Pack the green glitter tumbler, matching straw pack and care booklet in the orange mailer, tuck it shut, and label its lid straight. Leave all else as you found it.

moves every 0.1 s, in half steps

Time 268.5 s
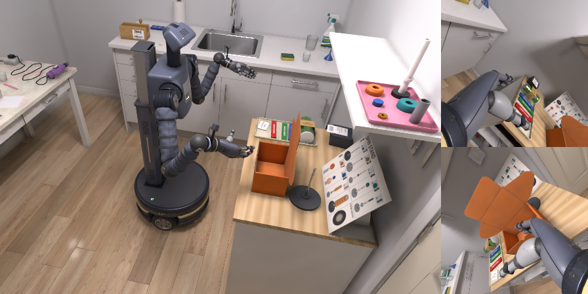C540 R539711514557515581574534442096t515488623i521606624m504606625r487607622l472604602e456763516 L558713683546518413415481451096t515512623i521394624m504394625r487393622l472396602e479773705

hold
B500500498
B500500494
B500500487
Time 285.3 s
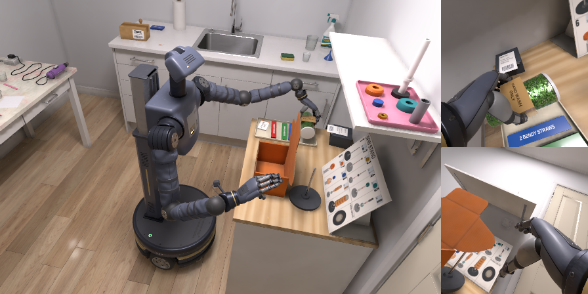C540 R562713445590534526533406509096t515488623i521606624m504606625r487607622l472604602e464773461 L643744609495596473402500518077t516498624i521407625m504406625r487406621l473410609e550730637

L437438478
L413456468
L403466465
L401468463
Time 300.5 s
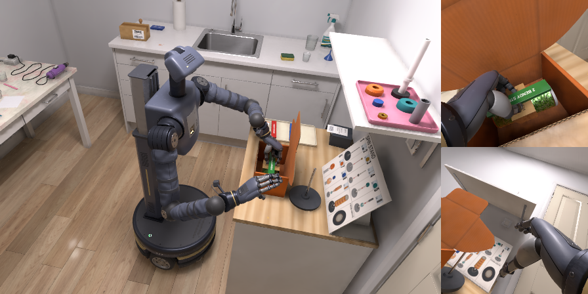C540 R561713445590534526533406509096t515488623i521606624m504606625r487607622l472604602e464773461 L579747517495596471402500519014t515473625i515433626m506456567r490458560l479459554e559729612

hold
hold
L500498500t500497499i500503499
L498496500t499500500i500501500
L500494500t500501500i500498500
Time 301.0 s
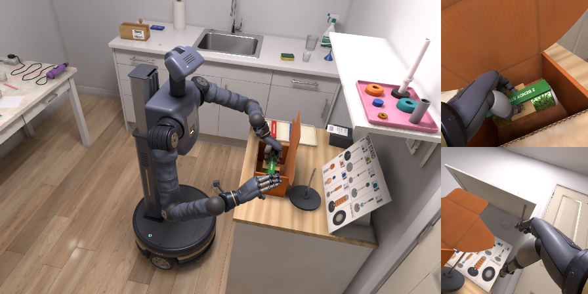C540 R561713445590534526533406509096t515488623i521606624m504606625r487607622l472604602e464773461 L579747517495596471402500518015t515474625i515432626m506456567r490458560l479459554e559729612

L500490500t500503500i500497500
L498474500t500504500i500496500
L494452502t500507500i500493500m500500502r500501501l500501501e512470492
L494424508t500513500i500487500r500500502l500501503e518454494
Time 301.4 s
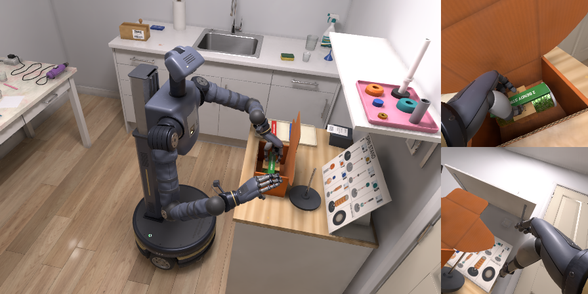C540 R561713445590534526533406509096t515488623i521606624m504606625r487607622l472604602e464773461 L579742517494596471402500519020t515477625i515428626m506456568r490458560l479459554e561725611

L495412522500502500500i500490500m500501505r500500502l501502503
L498444558500504500500r500500502l501501503
L505486594500504502500m500500504r500500502l500500502
L507512610500504502500r500500502
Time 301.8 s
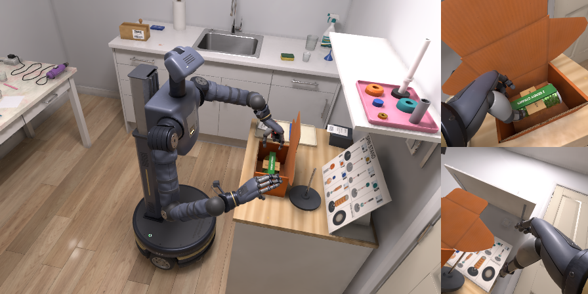C540 R561713445590534526533406509096t515488623i521606624m504606625r487607622l472604602e464773461 L578729529494596471402500520037t514489625i515417626m506457573r490459563l479461558e561720621

L509518612500506500500r500500502l500500501
L507520608500506500500
L507520608500506500500r500501501e429490620
L507520610500506502500
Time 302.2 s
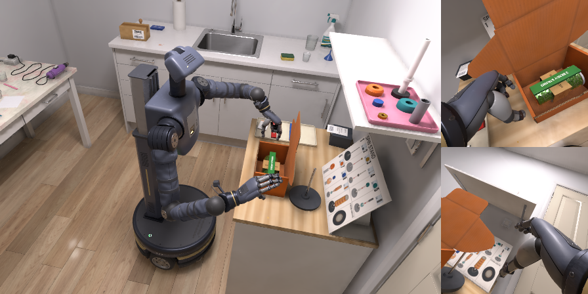C540 R561713445590534526533406509096t515488623i521606624m504606625r487607622l472604602e464773461 L580733554493595471403500525038t515490625i515417626m506456574r490459565l479461559e548721647

L507520610500506502500r500501501
L507520608500504500500
L509520608500504500500
L507520608500506500500
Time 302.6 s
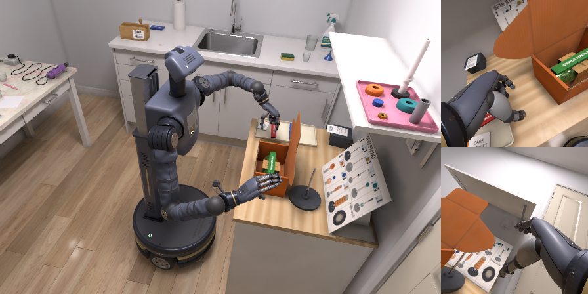C540 R561713445590534526533406509096t515488623i521606624m504606625r487607622l472604602e464773461 L581737575491595471404500528038t515490625i515417626m506456574r490460566l479461559e527712669

L507520610500506502500
L507520608500506502500
L509520608500504500500
L509520610500504500500
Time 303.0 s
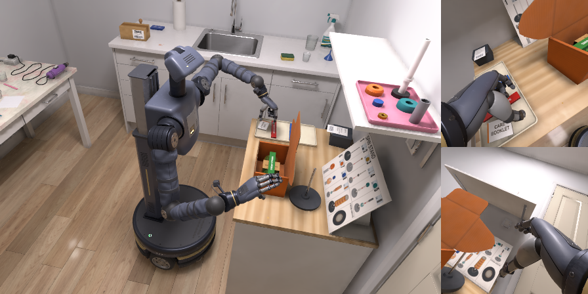C540 R561713445590534526533406509096t515488623i521606624m504606625r487607622l472604602e464773461 L583742602489595472405499533038t515490625i515417626m506456574r490460566l479461559e507692679

L509520608498506500500e448444507
L507532600e464470503
L506546586500504500500
L503554552
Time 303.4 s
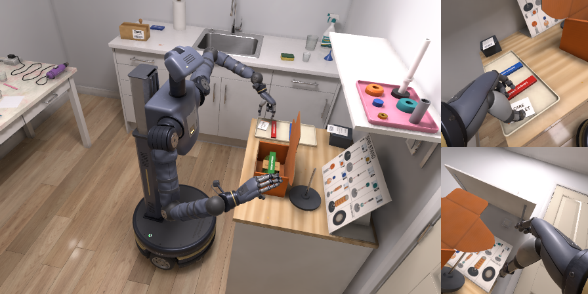C540 R561713445590534526533406509096t515488623i521606624m504606625r487607622l472604602e464773461 L585749624488595471406499535038t515490625i515417626m506456574r490460566l479461559e499684680

L500550518
L498532502
hold
hold
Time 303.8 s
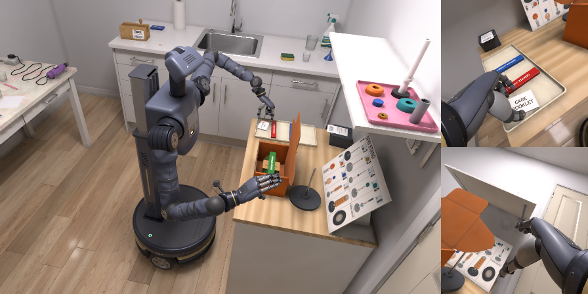C540 R561713445590534526533406509096t515488623i521606624m504606625r487607622l472604602e464773461 L585756627488595471407499536038t515490625i515417626m506456574r490460566l479461559e500685680

hold
L506518504
L510536508
L506540506
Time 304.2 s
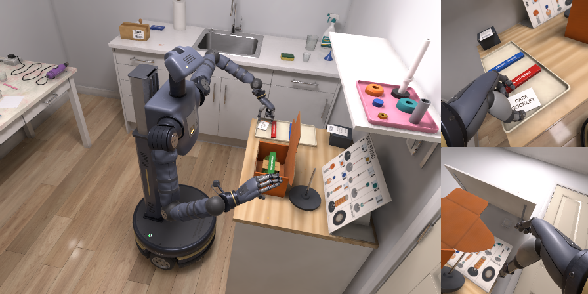C540 R561713445590534526533406509096t515488623i521606624m504606625r487607622l472604602e464773461 L586762627488595471407499536038t515490625i515417626m506456574r490460566l479461559e501687680

L502534502
L500526502
L500520500
hold
